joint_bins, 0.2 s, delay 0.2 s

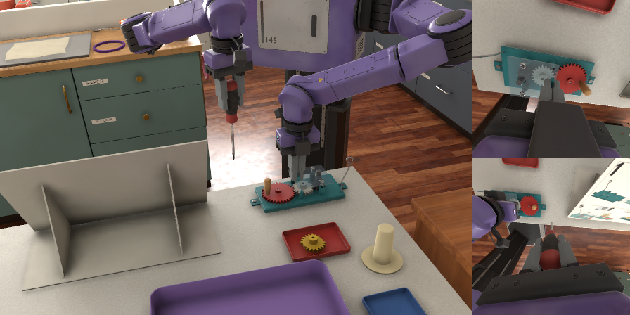R joints 85 22 110 99 -38 -141 -103, 458 -29 269, 0 -1 -100, 80 -60 1, 30. L joints 98 39 62 120 -76 -78 141, 398 108 65, 3 -1 -100, 61 -79 3, 6. Torso joints 771. Base. Camera 1338 429 730, -76 -39 -52, -43 90 -6

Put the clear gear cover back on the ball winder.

128 128 128 128 128 128 128 55 128 128 128 128 127 129 128 1 128 128 128 128
